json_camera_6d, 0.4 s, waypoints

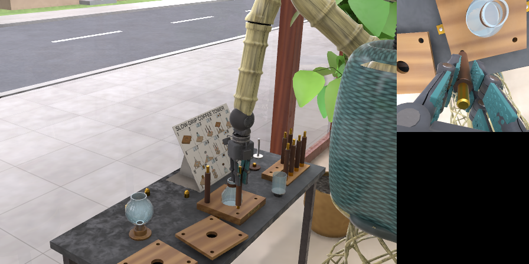R 150 169 1627, 0 93 36, 92 -14 38, 18. Base. Camera 919, 1 -93 -36
{"arm": {"position": [0.150, 0.169, 1.627], "rotation": [-0.403, -0.332, 0.853, 0.915, -0.143, 0.377], "gripper": 0.018}, "base": [0.000, 0.000, 0.000]}

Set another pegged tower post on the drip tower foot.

{"arm": {"position": [0.149, 0.188, 1.634], "rotation": [-0.404, -0.333, 0.852, 0.915, -0.143, 0.378], "gripper": 0.000}, "base": [0.000, 0.000, 0.000]}
